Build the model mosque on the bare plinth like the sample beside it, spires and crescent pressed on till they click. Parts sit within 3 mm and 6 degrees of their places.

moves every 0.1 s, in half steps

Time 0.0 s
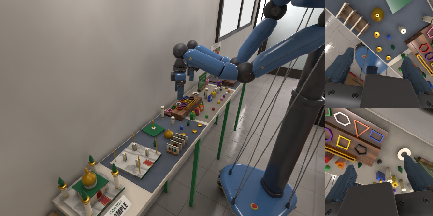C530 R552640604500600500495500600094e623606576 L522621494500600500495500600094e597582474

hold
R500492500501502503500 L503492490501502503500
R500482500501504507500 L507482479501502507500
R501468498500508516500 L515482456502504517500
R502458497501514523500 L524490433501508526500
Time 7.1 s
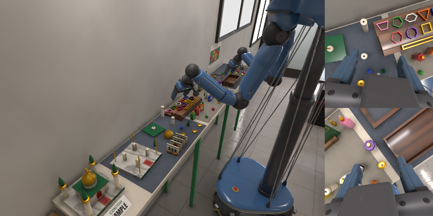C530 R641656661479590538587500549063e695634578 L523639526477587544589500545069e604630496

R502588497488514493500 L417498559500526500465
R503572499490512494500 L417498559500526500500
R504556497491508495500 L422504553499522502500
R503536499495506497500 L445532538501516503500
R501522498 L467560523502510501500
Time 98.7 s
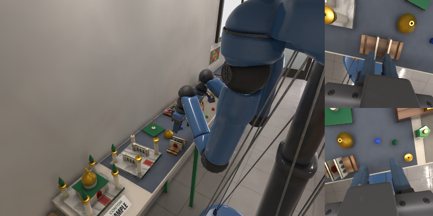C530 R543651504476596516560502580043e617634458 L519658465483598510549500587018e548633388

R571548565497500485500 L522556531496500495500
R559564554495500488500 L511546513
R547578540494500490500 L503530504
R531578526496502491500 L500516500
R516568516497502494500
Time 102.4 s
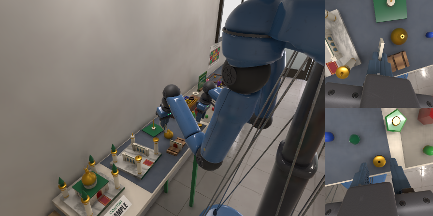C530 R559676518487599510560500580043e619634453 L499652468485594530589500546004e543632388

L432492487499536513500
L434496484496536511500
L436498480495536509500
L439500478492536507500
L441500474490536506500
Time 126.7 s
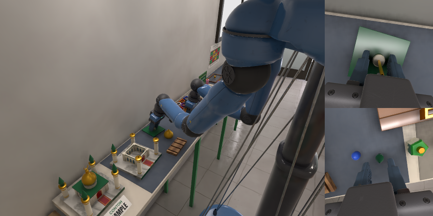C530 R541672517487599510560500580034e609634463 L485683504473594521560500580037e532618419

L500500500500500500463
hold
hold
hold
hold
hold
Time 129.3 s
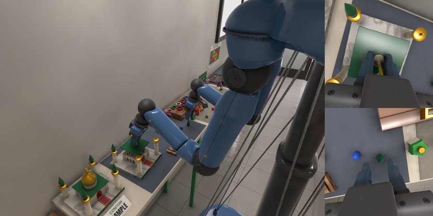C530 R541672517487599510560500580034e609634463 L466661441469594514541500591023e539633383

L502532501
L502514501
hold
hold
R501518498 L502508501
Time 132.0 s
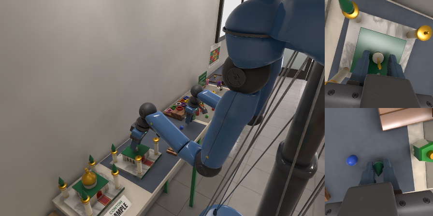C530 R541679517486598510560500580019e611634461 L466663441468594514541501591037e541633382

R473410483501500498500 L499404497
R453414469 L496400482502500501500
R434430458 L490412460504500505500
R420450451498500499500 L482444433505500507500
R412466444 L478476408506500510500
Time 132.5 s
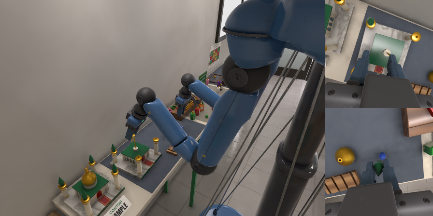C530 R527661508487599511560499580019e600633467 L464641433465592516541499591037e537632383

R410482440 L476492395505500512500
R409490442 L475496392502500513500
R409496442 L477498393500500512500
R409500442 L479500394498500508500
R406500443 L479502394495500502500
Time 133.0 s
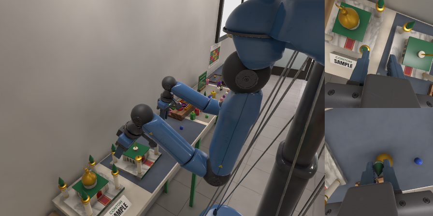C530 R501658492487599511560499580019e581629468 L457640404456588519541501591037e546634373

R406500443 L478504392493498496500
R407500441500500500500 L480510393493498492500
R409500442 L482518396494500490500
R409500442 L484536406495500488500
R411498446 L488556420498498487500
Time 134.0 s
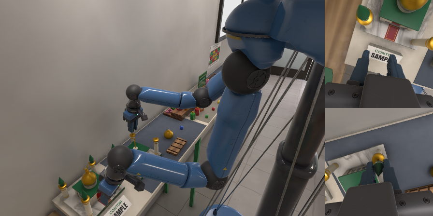C530 R460658466488599511560499580019e547608461 L451660367469594514541500591037e543634370

hold
hold
hold
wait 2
R502502501
hold
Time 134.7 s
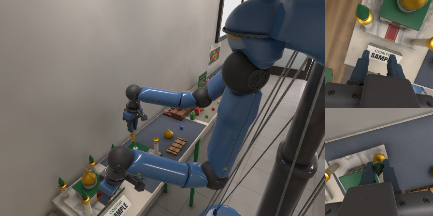C530 R460658466487599510560499580019e547608461 L451660367468594514541500591037e543634370

hold
hold
R500506500499500502500
R500514500500498504500
R500514500
R500508500
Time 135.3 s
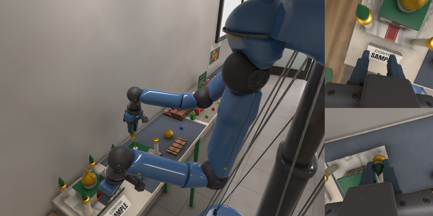C530 R460661466485598510559500581019e548609461 L451660367468594514541500591037e543634370

R500506500
R500508500
R500508500
R500506500
R502508501
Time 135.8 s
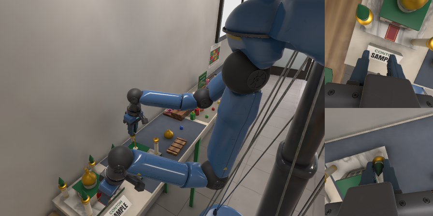C530 R460663466485598510559500581019e548609461 L451660367468594514541500591037e543634370

R502508501
R500506500
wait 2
R500508500
R499510502
R499514502
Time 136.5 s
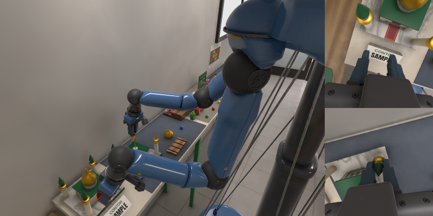C530 R460663466485598510559501581019e548609461 L451660367468594514541500591037e543634370

R499518502
R499520502
R499524502
R501526503
R498528503
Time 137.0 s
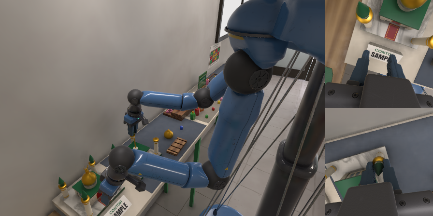C530 R460664466484598511559501581019e548609461 L452659367468594514541500591037e543634370

hold
R498526503
R501518503
R501508503
R501502503
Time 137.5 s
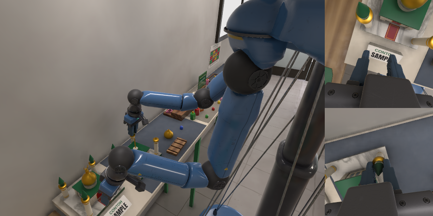C530 R460664466485598511559501581019e548609461 L451660367468594514541500591037e543634370

R502498501
R501496503
hold
hold
R499496502500500500515
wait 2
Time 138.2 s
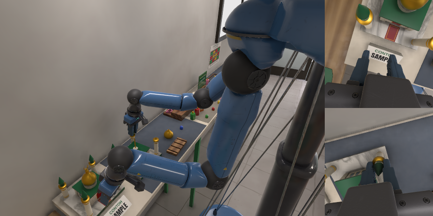C530 R460664466485598510559501581019e548609461 L451660367468594514541500591037e543634370

hold
hold
hold
R501488498 L501490503500502500500
R501468498 L503470504500504500500
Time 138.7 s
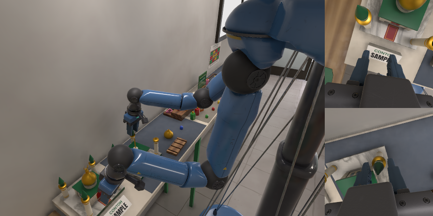C530 R460661466485598510559501581034e548609461 L451658367469594514542500591037e543634370

R505444503 L507450520501508503500
R514418508502498501500 L516434545503514504500
R536422522503494504500 L525440569503518504500
R566454542503490506500 L534462587503520506500
R587482553505486507500 L539482598503522506500
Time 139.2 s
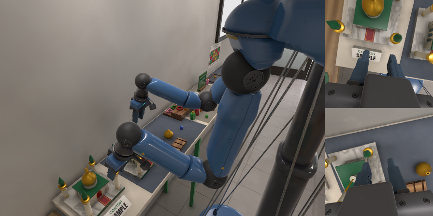C530 R470645473481597511554501584034e554614463 L457645384467592521555501583037e543634371

R594494557507486508500 L542492601504522505500
R595500560507486508500 L541496603506522506500
R594502557507484508500 L539500602506524506500
R591502555507484508500 L540500600507524504500
R591502555506484510500 L539500602507522504500
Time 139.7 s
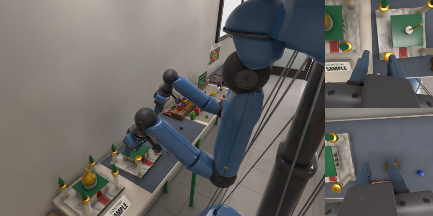C530 R495644488470594513541500591034e579628467 L469644412469589532572500570037e551634372

R592502556506484510500 L537500601506520506500
R594500557504484509500 L538500599504520505500
R592500556504484509500 L537500589505518503500
R591500555504486509500 L530500574506514501500
R590500552504486509500 L520500555504510500500
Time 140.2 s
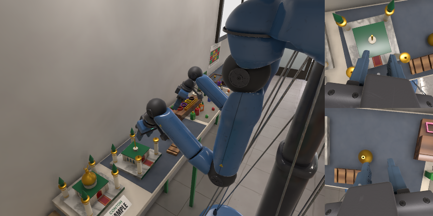C530 R521644503459590511527500596034e603634465 L478644436471587540582500558037e551634372

R588498551504486509500 L514500536502506501500
R579498547502490508500 L507498520
R567500540502492505500 L502498508
R551502531503494504500
R534500521
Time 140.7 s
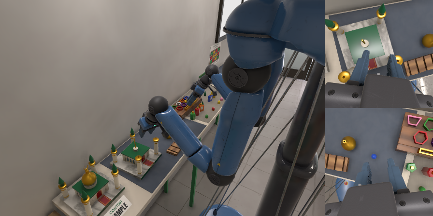C530 R540644514452587509518500598034e614634459 L480644440472587541583500556037e550634373

R517500510502498501500
R507500504
hold
hold
hold
B500498500
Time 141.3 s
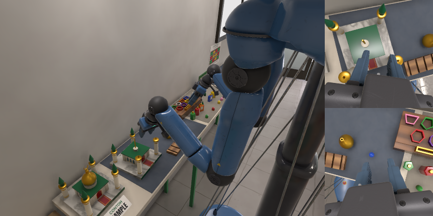C530 R541644515452587509518499598034e614634458 L480644440472587541583500556037e550634373

B500495500
B500490500
B500484500
B500479500
B500474500
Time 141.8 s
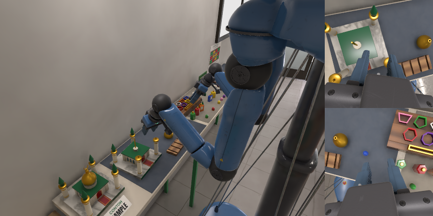C530 R545644520452587510518499598034e618634463 L483644445472587541583500556037e553634379

B500469500
B500465500
B500461500
B500458500
B501454500
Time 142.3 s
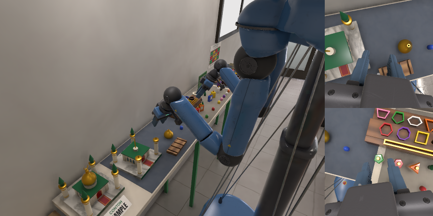C530 R557644539452587509518499598034e629634480 L496644464472587541583500556037e564634395

B501451500
B500447499
B500445499
B500443500
B500442500
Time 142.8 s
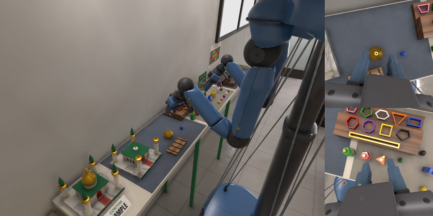C530 R574644565452587509518499598034e645634505 L512644490472587541583500556037e580634420

B500441500
B501440500
B501440500
B500441500
B500441500
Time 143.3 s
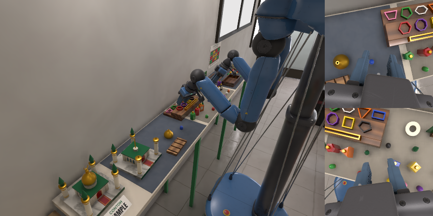C530 R592644593452587509518499598034e663634533 L530644518472587541583500556037e598634448

L501500498 B500442500
B500444500
B500447500
B500450500
B500452500
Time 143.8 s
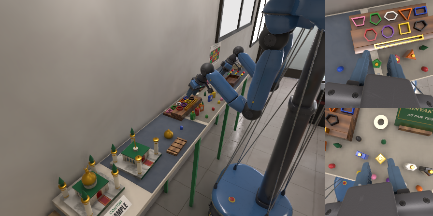C530 R609644618452587509518499598034e680634558 L547644543472587541583501556037e615634473

B501455499
B501459499
B500464500
B500468500
B500472500
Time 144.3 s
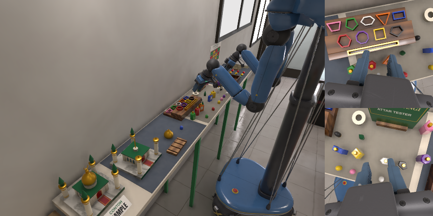C530 R620644636452587509518499598034e692634576 L558644561472587541583501556037e627634492

B500477500
B500483500
B500488500
B500493500
hold
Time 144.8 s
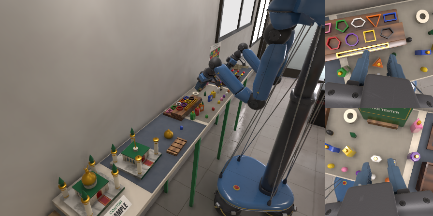C530 R624644642452587509518500598034e697634584 L562644567472587541583501556037e632634499

hold
hold
hold
hold
hold
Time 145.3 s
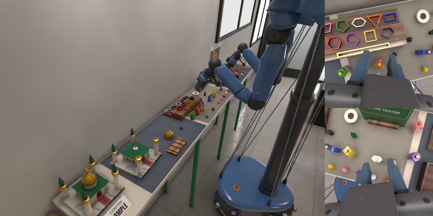C530 R624644641452587510518499598034e697634584 L562644566472587541583500556037e632634499

R495502520499496502493 L503488515500502500531
R487506543499490502500 L504480534500504500500
R477514570500478504500 L504486566500508500500
R467520587499470506500 L508494596500510500500
R466522589499466506500 L510498609500512500500
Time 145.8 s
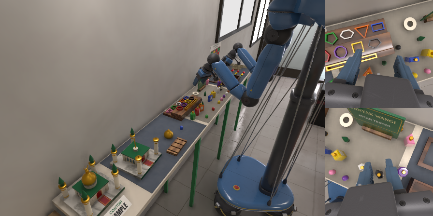C530 R618648658448585499500501600027e689634595 L564641583474587543586501551068e625633507

R468522578501464507500 L512500610500514500500
R469520563500462509500 L514500606500514500500
R471520552500462509500 L513502604500514500500
R469522547501464507500 L511514603503514499500
R467526543501464507500 L511530600503514499500
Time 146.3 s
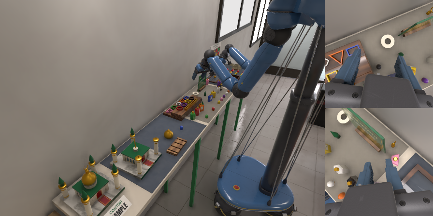C530 R609654674445581479464500593027e678628616 L567644612480587546592500539068e617629524

R464530540501464507500 L509552587500516500500
R462532536501464507500 L507572573500516500500
R462534527499470506500 L505586553502512501500
R464534519500480504500 L504592534502512501500
R471526511501490503500 L505582516503510499500
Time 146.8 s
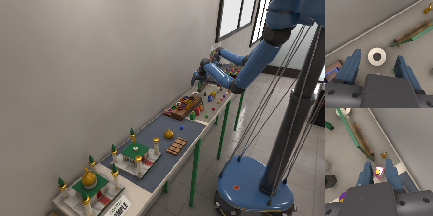C530 R599663682449578463440498580027e669618633 L569665629486587547596501526068e616626531

R479518504 L502568505503506499500
R490510501 L500550500500504500500
L501530498500504500500
L501514498
hold
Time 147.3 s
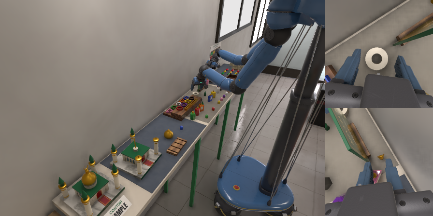C530 R597665683449578463440498580027e667616635 L569675629488587548597500523068e615626531

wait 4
R499498497 L498498499
hold
hold
hold
L500514500
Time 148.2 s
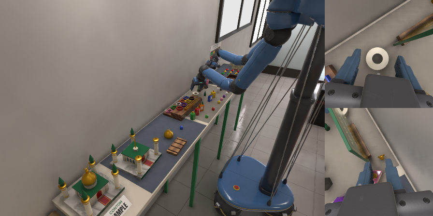C530 R597665682449578464440498580027e667616634 L569675629488587548597500523068e615626531

L500530500
L500540500
L501540498
L501532498
L501520498
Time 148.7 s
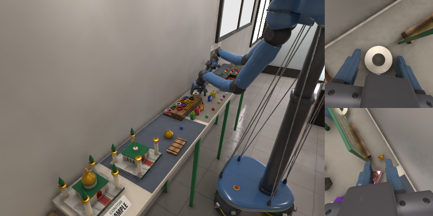C530 R597665682449578464440498580027e667616634 L569684629488587548597500523068e615626531

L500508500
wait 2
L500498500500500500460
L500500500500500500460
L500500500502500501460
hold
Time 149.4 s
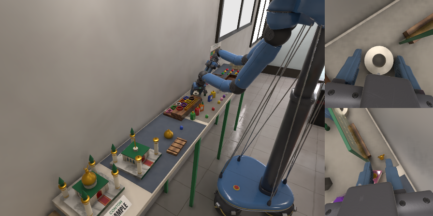C530 R597665682449578464440498580027e667616634 L569686629488587549597500523059e615626531

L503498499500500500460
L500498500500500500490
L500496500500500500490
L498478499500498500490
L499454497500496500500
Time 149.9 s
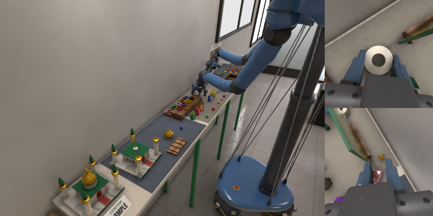C530 R597665682449578464440498580027e667616634 L569684629488586549597500524050e615626531

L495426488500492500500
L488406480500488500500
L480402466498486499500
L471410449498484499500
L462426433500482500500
